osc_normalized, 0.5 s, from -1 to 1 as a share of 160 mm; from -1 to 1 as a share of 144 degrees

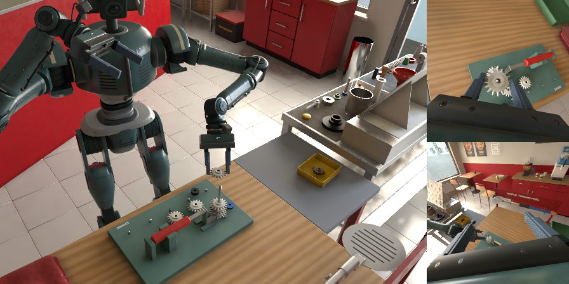R 438 -87 587, 69 62 -37, 70 -70 14, 110. L 497 163 190, 57 -24 -79, -37 -93 1, 54. Base. Camera 1228 -327 977, -67 43 -61, 50 86 5

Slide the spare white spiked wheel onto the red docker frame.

[0.000, 0.000, 0.000, 0.000, 0.000, 0.000, -1.00, 0.195, -0.068, -0.006, 0.000, 0.000, 0.000, 0.12, 0.000, 0.000, 0.000]
